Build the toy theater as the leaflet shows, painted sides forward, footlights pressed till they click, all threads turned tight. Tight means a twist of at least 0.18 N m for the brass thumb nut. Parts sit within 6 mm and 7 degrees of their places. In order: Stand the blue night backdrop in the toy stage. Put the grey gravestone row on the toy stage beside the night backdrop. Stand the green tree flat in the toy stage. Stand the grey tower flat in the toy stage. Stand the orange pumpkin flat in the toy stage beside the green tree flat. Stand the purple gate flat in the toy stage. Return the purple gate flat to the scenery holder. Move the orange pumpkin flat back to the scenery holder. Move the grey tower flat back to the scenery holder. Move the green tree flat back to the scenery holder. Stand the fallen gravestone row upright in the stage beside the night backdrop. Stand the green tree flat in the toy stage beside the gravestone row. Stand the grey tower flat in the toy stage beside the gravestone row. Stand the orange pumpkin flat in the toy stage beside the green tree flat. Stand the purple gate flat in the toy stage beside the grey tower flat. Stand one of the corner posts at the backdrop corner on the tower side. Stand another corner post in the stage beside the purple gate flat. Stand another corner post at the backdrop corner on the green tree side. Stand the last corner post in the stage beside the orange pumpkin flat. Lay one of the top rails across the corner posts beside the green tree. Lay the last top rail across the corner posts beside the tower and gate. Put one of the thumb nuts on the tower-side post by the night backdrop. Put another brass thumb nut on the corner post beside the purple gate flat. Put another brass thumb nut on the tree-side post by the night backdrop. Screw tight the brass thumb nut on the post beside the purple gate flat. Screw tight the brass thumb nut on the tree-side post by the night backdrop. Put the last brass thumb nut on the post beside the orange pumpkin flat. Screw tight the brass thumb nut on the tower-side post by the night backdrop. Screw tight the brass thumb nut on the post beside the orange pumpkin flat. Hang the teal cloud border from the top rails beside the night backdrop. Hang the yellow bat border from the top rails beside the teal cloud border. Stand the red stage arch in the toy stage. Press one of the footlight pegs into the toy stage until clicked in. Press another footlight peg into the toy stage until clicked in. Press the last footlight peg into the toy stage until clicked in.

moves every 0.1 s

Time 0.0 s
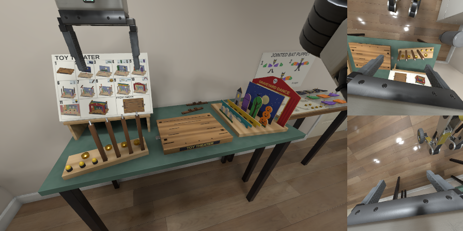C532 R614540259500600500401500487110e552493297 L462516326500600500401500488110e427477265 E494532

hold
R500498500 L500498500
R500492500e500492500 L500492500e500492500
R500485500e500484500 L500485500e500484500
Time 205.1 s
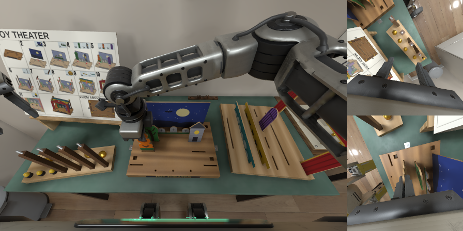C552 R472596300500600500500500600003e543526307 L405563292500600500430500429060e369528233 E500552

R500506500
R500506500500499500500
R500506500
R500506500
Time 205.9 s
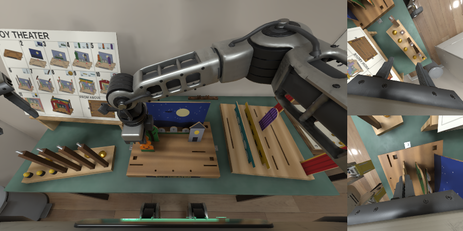C552 R472599300500600500499500600003e542528307 L405563292500600500430500429060e369528233 E500552

hold
hold
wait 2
R500499500
R500497500
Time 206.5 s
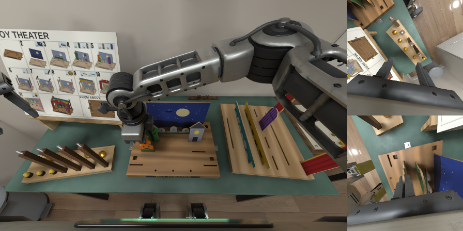C552 R472599300500600500499500600003e542527307 L405563292500600500430500429060e369528233 E500552

R500496500500501500500
R501499500
R501504500
R500506500
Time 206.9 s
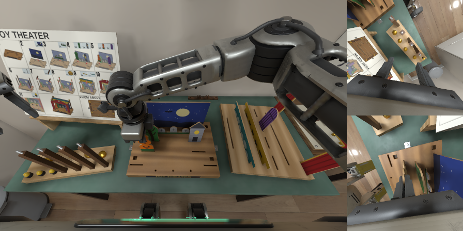C552 R473599300500600500500500600003e543527307 L405563292500600500430500429060e369528233 E500552

R500506500
R500506500
R500506500
R500506500
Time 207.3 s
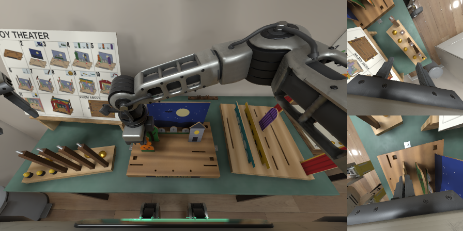C552 R473602300500600500500500600003e542529307 L405563292500600500430500429060e369528233 E500552

hold
R500501500
hold
hold
R500500500500500500521
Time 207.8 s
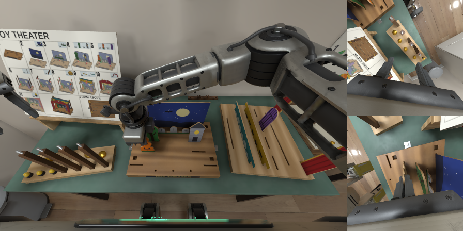C552 R473602300500600500500500600003e542529307 L405563292500600500430500429060e369528233 E500552

hold
hold
hold
R500496500
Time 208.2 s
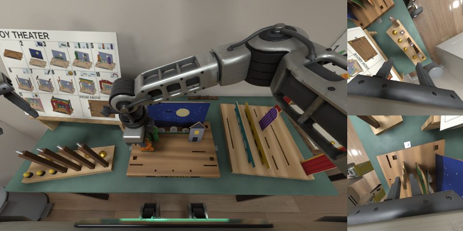C552 R473602300500600500500500600024e542529307 L405563292500600500430500429060e369528233 E500552

R500487500
R503476501500501500500
R511466502500504500500
R521461505500508500506
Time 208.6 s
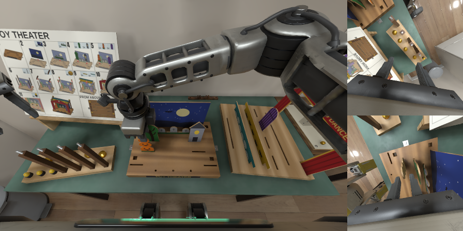C552 R476591301500600500504500600026e545524307 L405563292500600500430500429060e369528233 E500552

R533465508500512500500
R542472510500516500500
R548479511500518500500
R550485512500518500500
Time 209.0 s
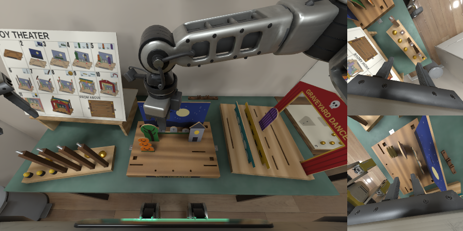C552 R494579305499600501528500596030e564516306 L405563292500600500430500429060e369528233 E500552

R551489512499519499500
R552492512499519499500
R552495513500519500500
R552498513500519500500
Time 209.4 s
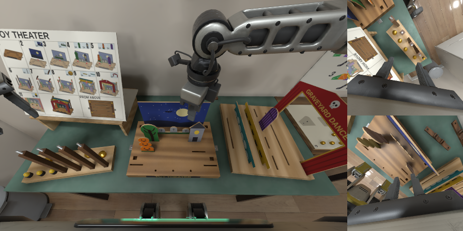C552 R517576311499600500554500584030e586515300 L405563292500600500430500429060e369528233 E500552

R552499513500519499500e542500476
R552500512500519499500e540500473
R552501513500520500500e537502471
R553503513500520500500
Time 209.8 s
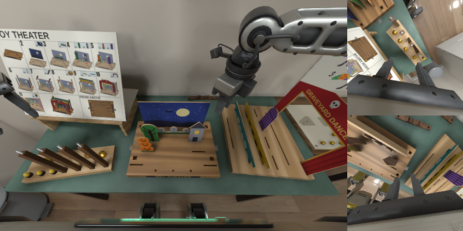C552 R539576317499600500576501565030e603515288 L405563292500600500430500429060e369528233 E500552

R552504513500519499500
R552505512500519499500
R551507512500519500500
R552508512500519500500
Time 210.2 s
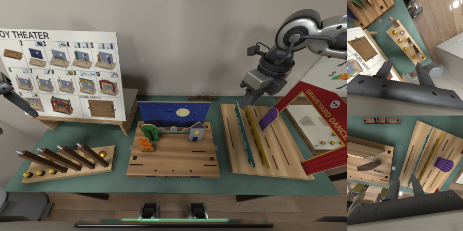C552 R562579322499600500591501541030e615519276 L405563292500600500430500429060e369528233 E500552

R552509513500519499500
R551510513500519499500e512504480
R550512512500518500500e509504484
R549513512500518500500e507505487
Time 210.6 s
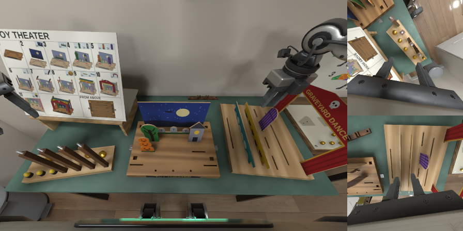C552 R584584328499600500599501514030e621522267 L405564292500600500430500429060e369528233 E500552

R548517512500518499500e505505490
R541518510500515499500
R528516507500510500500
R517513504500506500500
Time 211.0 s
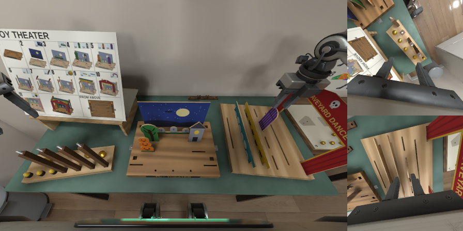C552 R599591332499600500600501494030e622524264 L405563292500600500430500429060e369528233 E500552

R508509502
R502505501501501499500
hold
hold
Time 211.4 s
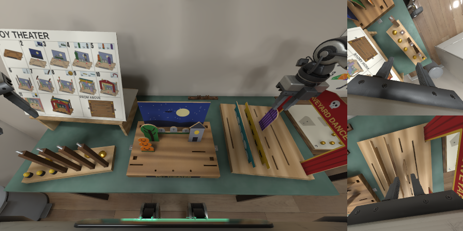C552 R601593332500600500600500492030e622525264 L405563292500600500430500429060e369528233 E500552

hold
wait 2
R500507500
R500516500
R500521500
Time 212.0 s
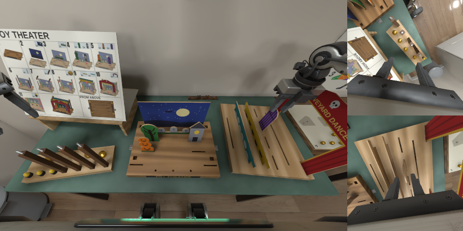C552 R600597332500600500600500492030e622526265 L405563292500600500430500429060e369528233 E500552

R500521501
R500518500
R500513500
R500507500
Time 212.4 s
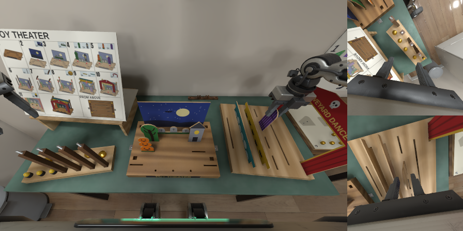C552 R600604332500600500600500492030e622528266 L405563292500600500430500429060e369528233 E500552

hold
hold
R500499500500501500470
hold
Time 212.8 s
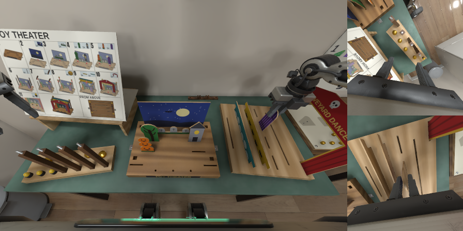C552 R600604332500600500600500492003e622528266 L405563292500600500430500429060e369528233 E500552

hold
hold
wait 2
R500491500
R500481500500499500500
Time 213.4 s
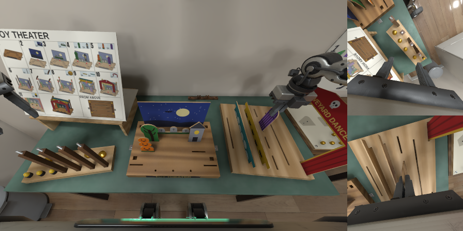C552 R601602332500600500600500492003e622528266 L405563292500600500430500429060e369528233 E500552

R498472499500498500500
R493467497500496500500
R479468492499488500500
R466473486499479500500
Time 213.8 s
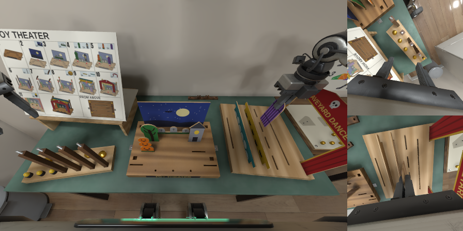C552 R594588330500600500600500505003e623525264 L405563292500600500430500429060e369528233 E500552

R456480483500473500500e499491501
R452486480500470501500
R450492479499469501500
R449495480499469501500
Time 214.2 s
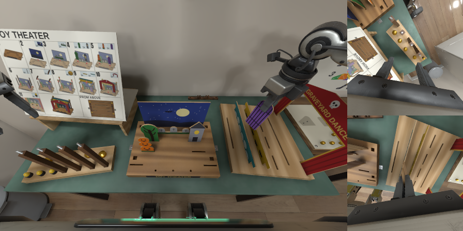C552 R574583321500600500588500548003e622522266 L405563292500600500430500429060e369528233 E500552

R449498480500469500500
R449501479500469500500
R449503479500469501500e484494525
R449505479499469501500
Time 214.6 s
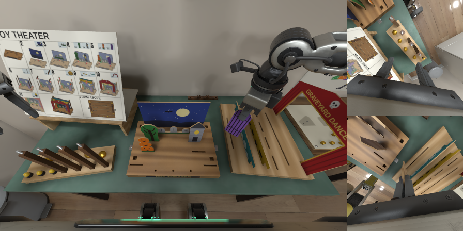C552 R552584312500600500557500582003e616520275 L405563292500600500430500429060e369528233 E500552

R450507480500469501500
R451511480500470501500
R453514481500471500500
R457517483500474500500
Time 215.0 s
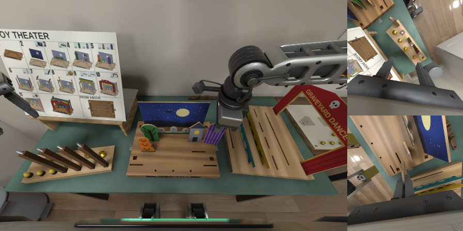C552 R531589303500600500515500599003e603521290 L405563292500600500430500429060e369528233 E500552

R469517487500481501500e473505521
R482516492500489501500
R492511497500495500500
R497507499
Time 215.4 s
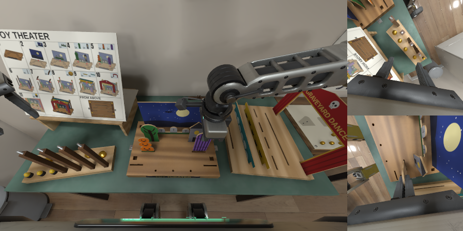C552 R524595300500600500500500600003e594524296 L405564292500600500430500429060e369528233 E500552

hold
hold
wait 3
R500501501
R500504501
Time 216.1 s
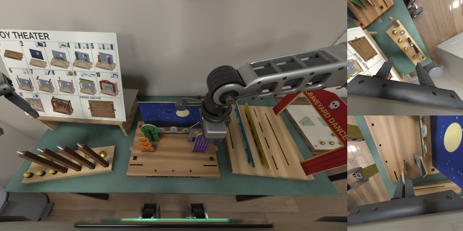C552 R524595300500600500500500600003e594524296 L405564292500600500430500429060e369528233 E500552

R500506500
R501506499
R501506499
R500506500
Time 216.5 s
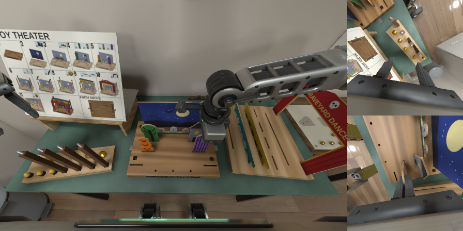C552 R524598300500600500500500600003e594526296 L405564292500600500430500429060e369528233 E500552

R500505500
R500505500
R500506500
R500506500
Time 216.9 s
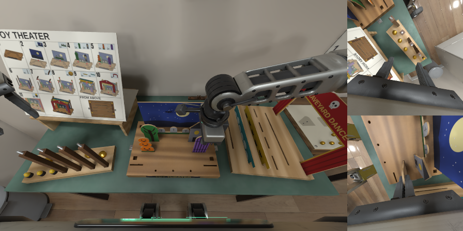C552 R524600300500600500500500600003e594527297 L405564292500600500430500429060e369528233 E500552

R500506500
R500504500
hold
hold
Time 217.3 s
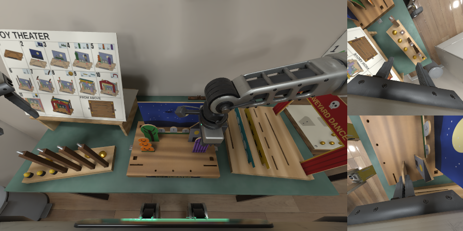C552 R524602300500600500500500600003e594528297 L405564292500600500430500429060e369528233 E500552

R500500500500500500521
hold
hold
hold
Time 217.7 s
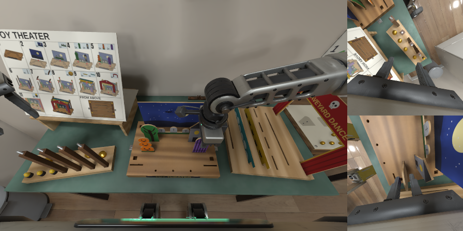C552 R524602300500600500500500600024e594528297 L405564292500600500430500429060e369528233 E500552

R500499500 L500500500500499500500
R500490501 L501503498499494499500
R501478501500499500500 L502506495499487498500
R504465499500498500500 L504509492498479498500
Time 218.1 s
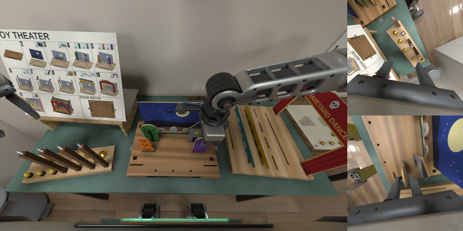C552 R524598300500600500500500600024e594526296 L406565291501600499437500422060e369529232 E500552

R510456498500496500536 L505512489498473497500
R522455498500493500500 L506514488498469496500
R532459496499489500500 L507514489498467495500
R540465495499486500500 L507514489499468495500e503512484
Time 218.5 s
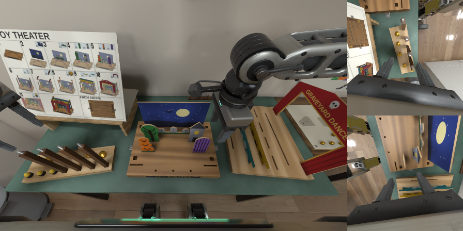C552 R533579299500600500489500599060e604517288 L408571287508600498476500403060e369532227 E500552

R545469495500485500500e537492457 L506513490500470496472e503514481
R548474495500484500500e535497453 L504510493500477497500
R550478494499483500500 L503506495500485497500
R552482495499482500500 L501504498500492498500
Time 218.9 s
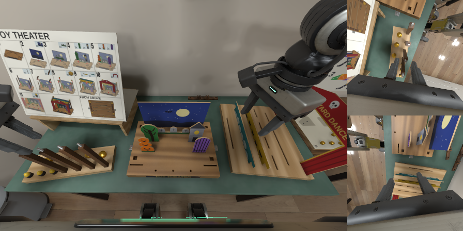C552 R553567297499600500466500594060e620516268 L410575284513599501511500401032e371536220 E500552

R553485495500482499500 L500502499500496499500
R553488495500482499500
R554491495500482499500
R551496495500482499500
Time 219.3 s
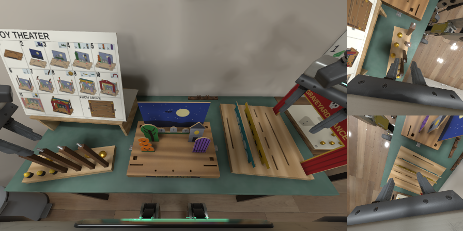C552 R576561295499600500442499582060e628523247 L410575283514599502515500401032e371536219 E500552

R545501495500484499500
R532506497500490499500
R518509498500495499500
R507506500
